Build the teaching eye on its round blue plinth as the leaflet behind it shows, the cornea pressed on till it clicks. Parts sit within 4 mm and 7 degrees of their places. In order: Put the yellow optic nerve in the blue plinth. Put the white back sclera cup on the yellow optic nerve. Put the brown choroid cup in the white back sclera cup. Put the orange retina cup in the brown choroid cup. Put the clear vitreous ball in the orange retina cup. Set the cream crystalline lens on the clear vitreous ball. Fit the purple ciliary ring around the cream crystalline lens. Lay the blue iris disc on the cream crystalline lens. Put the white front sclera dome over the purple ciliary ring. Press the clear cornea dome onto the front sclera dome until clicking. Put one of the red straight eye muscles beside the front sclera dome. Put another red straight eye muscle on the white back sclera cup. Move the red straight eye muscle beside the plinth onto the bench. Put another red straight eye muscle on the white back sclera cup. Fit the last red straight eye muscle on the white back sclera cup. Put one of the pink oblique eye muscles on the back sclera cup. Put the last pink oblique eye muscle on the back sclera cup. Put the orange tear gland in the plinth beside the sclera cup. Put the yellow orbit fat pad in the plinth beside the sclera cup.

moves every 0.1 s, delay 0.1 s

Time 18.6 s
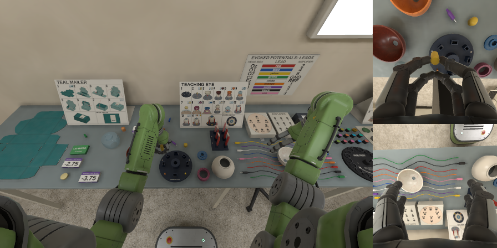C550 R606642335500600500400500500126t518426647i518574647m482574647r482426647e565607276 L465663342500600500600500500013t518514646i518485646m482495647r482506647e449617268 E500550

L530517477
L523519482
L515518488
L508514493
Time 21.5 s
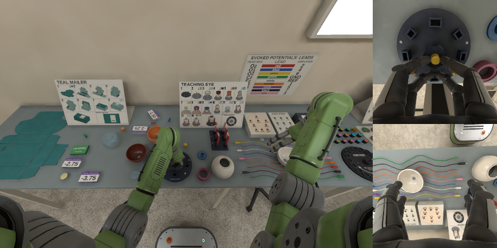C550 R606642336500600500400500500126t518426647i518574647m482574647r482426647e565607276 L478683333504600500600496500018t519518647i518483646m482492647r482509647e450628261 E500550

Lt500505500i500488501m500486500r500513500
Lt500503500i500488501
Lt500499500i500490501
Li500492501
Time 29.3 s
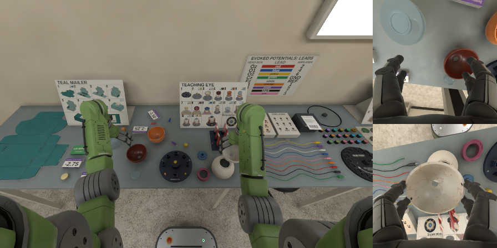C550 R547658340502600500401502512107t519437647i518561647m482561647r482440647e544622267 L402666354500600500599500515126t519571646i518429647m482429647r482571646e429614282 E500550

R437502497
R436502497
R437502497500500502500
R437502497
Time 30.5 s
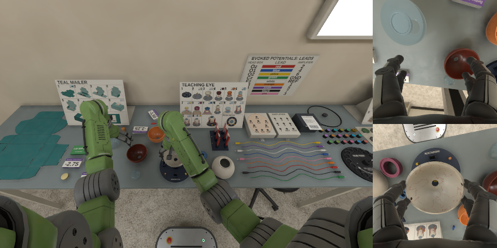C550 R479666337501600500401501513107t519437647i518561647m482561647r482440647e520630277 L402666354500600500599500515126t519571646i518429647m482429647r482571646e430614282 E500550

R501502499
hold
hold
hold
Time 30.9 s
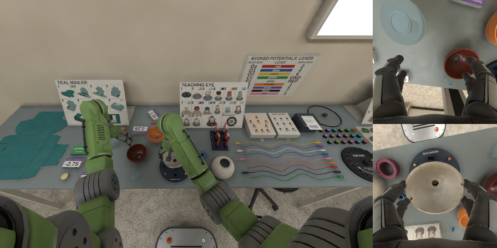C550 R479668338500600500401500512107t519437647i518561647m482561647r482440647e520630277 L402666354500600500599500515126t519571646i518429647m482429647r482571646e429614282 E500550

hold
hold
R503499499 L503498499
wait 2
Rt499509501i501485502m501484502r501514501e504481495
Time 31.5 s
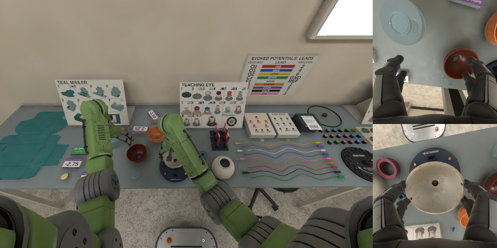C550 R479668338500600500401500512107t519437647i518561647m482561647r482440647e520630277 L403666354500600500599500515126t519571646i518429647m482429647r482571646e430614282 E500550

Re504481495
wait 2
R502503498
R502507498
R502508499
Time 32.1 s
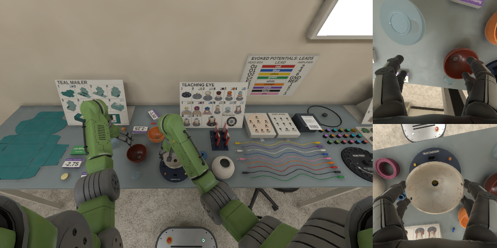C550 R479669337500600500401500512107t518437647i518561647m482561647r482440647e520631277 L403666354500600500599500515126t519571646i518429647m482429647r482571646e430614282 E500550

R501506499
R501507499
R501508499
R501505499
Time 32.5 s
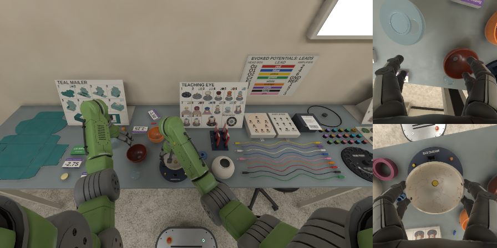C550 R479673337500600500401500512107t518437647i518561647m482561647r482440647e521633276 L403666354500600500599500515126t519571646i518429647m482429647r482571646e430614282 E500550

R501502499
hold
hold
R501500499t500507501i500489502m500489502r500511502
Rt500502501i500496501m500496501r500504501
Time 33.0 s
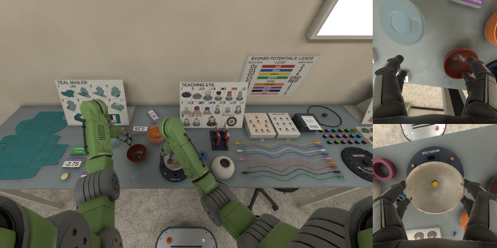C550 R479674338500600500401500512108t518437647i518561647m482561647r482440647e521634276 L403666354500600500599500515126t519571646i518429647m482429647r482571646e430614282 E500550

Rt500499500i500501500m500501500r500499500
Rt500499500i500501500m500501500r500499500
Rt500499500i500502500m500502500r500498500
Rt500498500i500502500m500502500r500498500
Rt500495500i500506500m500506500r500494500
Rr500494500
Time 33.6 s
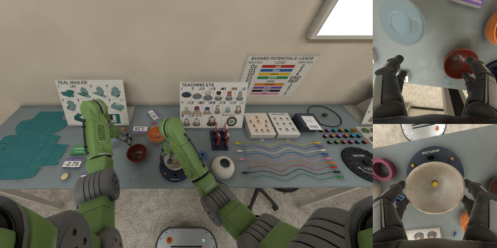C550 R479674338500600500401500512113t518435647i518564647m482564647r482437647e521634276 L403666354500600500599500515126t519571646i518429647m482429647r482571646e430614282 E500550

hold
hold
Rt500501500
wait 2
R501491499 L508497499
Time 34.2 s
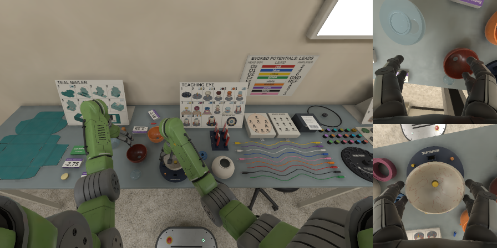C550 R479674338500600500401500512122t518431647i518569646m482569647r482431646e521634276 L403666354500600500599500515126t519571646i518429647m482429647r482571646e430614282 E500550

R502482499 L516496499500498501500
R507475499 L525495498500494501500
R516473499t500503500i500497500m500497500r500503500 L531494498500490500500
R530478500t500508500i500491500m500492500r500509500 L532495499500489500500
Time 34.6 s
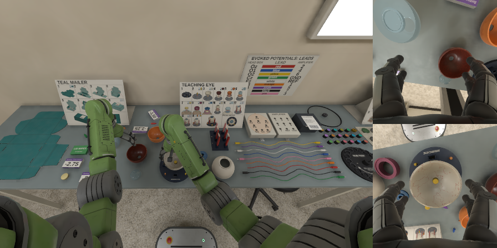C550 R481666338500600500401500512122t518431647i518569646m482569647r482431646e522629276 L410665354499600500598500521126t519571646i518429647m482429647r482571646e434615280 E500550

R544487501t500512500i500488500m500488500r500512500 L529498499500489500500
R552495502t500510500i500488500m500488500r500512500 L523501499500491500500
R556501503t500507500i500495500m500490500r500505500 L517504499499493500500
R556503503t500504500i500495500m500495500r500505500 L510507499499495500500
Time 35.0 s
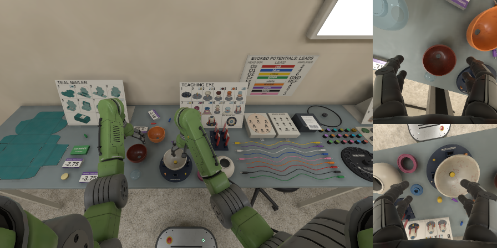C550 R497661339499600500401499512100t518442647i518558647m482558647r482442647e528627274 L420664354499600500594501534126t519571646i518429647m482429647r482571646e437616280 E500550

R556504502t500499500i500498500m500499500r500502500 L505508500
R556504502t500498501i500490501m500493501r500510501 L502505499
R556504502t500498500i500498500m500499500r500502500 L501502499
R556505502t500502500
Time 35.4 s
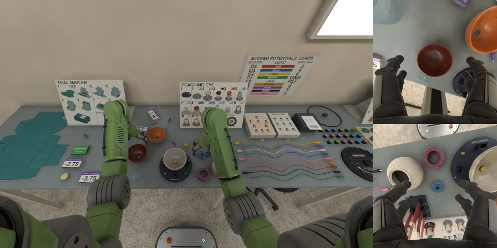C550 R524663340499600500401499512091t518443647i518551647m482551647r482449647e539628269 L423668354499600499592501539126t519571646i518429647m482429647r482571646e438618280 E500550

R556505502t500506500i500496500m500496500r500504500
R553505502t500503500i500502500m500501500r500498500
R548505502t500502500
R536504501i500503500
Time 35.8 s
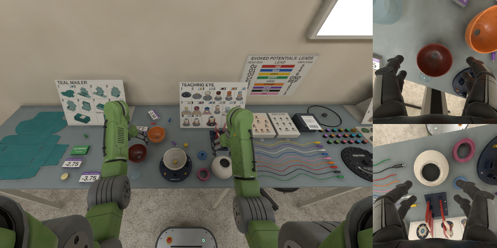C550 R547665342499600500401499512086t518448647i518550647m482550647r482450647e545628269 L423668354499600499592501539126t519571646i518429647m482429647r482571646e437618280 E500550

R523501500
R511500500
Re499477493
hold
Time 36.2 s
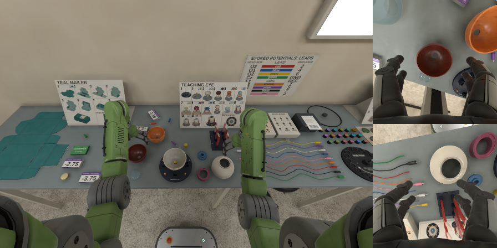C550 R556666342499600500401499512088t518448647i518552647m482552647r482448647e546628270 L423668354499600499592501539126t519571646i518429647m482429647r482571646e437618280 E500550

hold
hold
hold
hold
R499499499 L499500499
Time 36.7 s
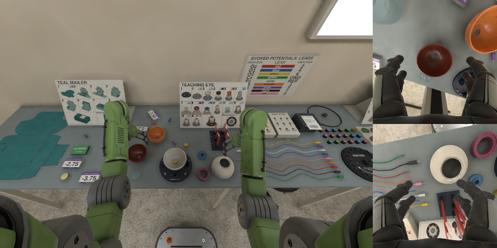C550 R556666342500600500401500512088t518448647i518552647m482552647r482448647e547628270 L423668354499600499592501539126t519571646i518429647m482429647r482571646e437618280 E500550

Re499475492
hold
hold
L501504495
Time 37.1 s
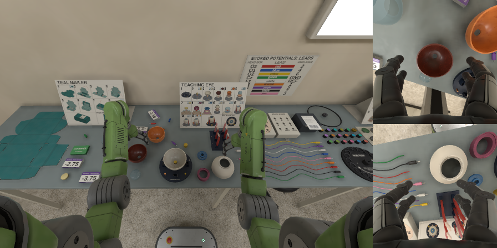C550 R556666342500600500401500512088t518448647i518552647m482552647r482448647e547628270 L423668354499600499592501539126t519571646i518429647m482429647r482571646e437618280 E500550

L502511491501500499500
L503520490
L503525491t500496500i500502499m500502499r500497500
L501524494t500493500i500504499m500504499r500495500
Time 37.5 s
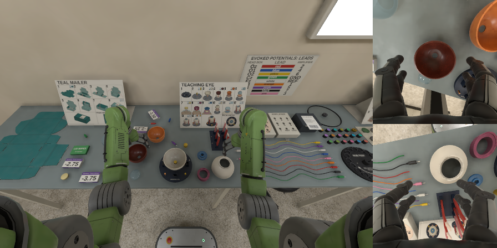C550 R556666342500600500401500512088t518448647i518552647m482552647r482448647e546628270 L424676351500600500592500538125t519570646i518429647m482429647r482570646e438623276 E500550

R500500499 L500519498r500495500
L500511499i500505500m500505500r500495500
L500505499501500500500t500500501i500504501m500504501r500496501
Lt500496502i500510503m500510503r500491502
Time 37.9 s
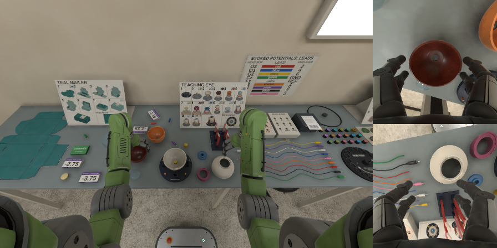C550 R556666342500600500401500512088t518448647i518552647m482552647r482448647e547629270 L424682351500600500592500539114t519564646i518434646m482434646r482564647e438625275 E500550

Lt500499500i500502500m500502500r500499500
Lt500498501i500505501m500505501r500496501
Lt500496501i500508501m500508501r500492501
Lt500492501i500513501m500513501r500486501
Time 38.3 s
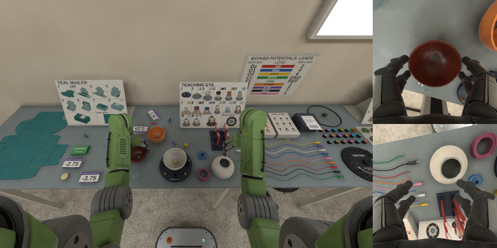C550 R556666342500600500401500512088t518448647i518552647m482552647r482448647e546629270 L424682351500600501592500539105t519562648i518441648m482440648r482559648e438625275 E500550

Lt500492501i500513501m500513501r500486501
hold
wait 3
Rt500504500i500498500m500498500r500502500 L500492499
Rt500510500i500492500m500493500r500508500 L501484499
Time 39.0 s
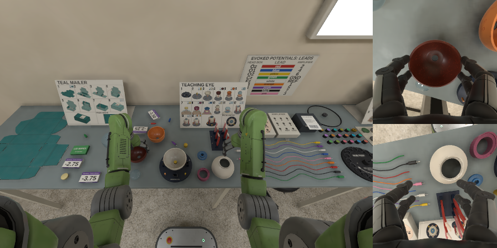C550 R556666342500600500401500512088t518448647i518552647m482552647r482448647e546629270 L424682351500600500592500539101t519560648i518443648m482442648r482558648e438625275 E500550

Rt500513500i500489500m500489500r500511500 L507474498
Ri500489500m500489500r500511500 L514467495
Ri500489500m500489500r500511500 L523463493
Rt500502500i500488500m500488500r500512500 L531464491
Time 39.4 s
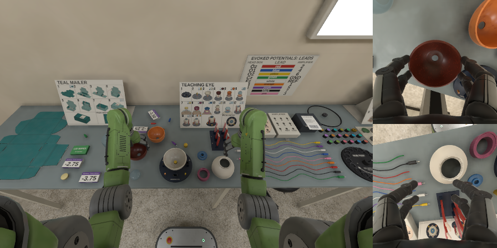C550 R556666342500600500401500512065t518460647i518541647m482541647r482458647e547629269 L428670350500600501592500539101t519560648i518443648m482442648r482558648e440620273 E500550

Rt500505500i500488500m500488500r500512500 L537466490
Rt500510500i500495500m500495500r500505500 L541470490
Rt500507500i500495500m500495500r500505500 L543474490
Rt500504499i500493499m500493499r500507499 L544478489
